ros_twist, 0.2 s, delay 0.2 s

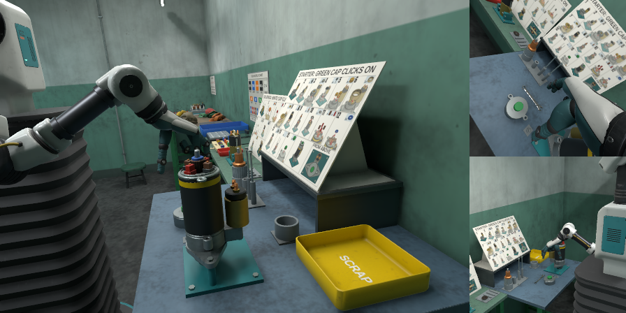R 458 -268 175, 1 0 -100, 91 42 0, 96, tips 15 -10 124, 24 104 124, 6 104 125, -10 40 66, -22 39 60. Base. Camera 460 -960 361, 17 95 -25, 98 -20 -7

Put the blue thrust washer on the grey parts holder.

twist: {linear: {x: 0.024, y: -0.155, z: 0.139}, angular: {x: 0.01, y: 0.00, z: 0.36}}
gripper: {position: 0.096}
thumb: {thumb_x: 0.000, thumb_y: 0.000, thumb_z: 0.000}
index: {index_x: 0.000, index_y: 0.000, index_z: 0.000}
middle: {middle_x: 0.000, middle_y: 0.000, middle_z: 0.000}
ring: {ring_x: 0.000, ring_y: 0.000, ring_z: 0.000}
little: {little_x: 0.000, little_y: 0.000, little_z: 0.000}
cmd_vel: {linear: {x: 0.000, y: 0.000}, angular: {z: 0.00}}
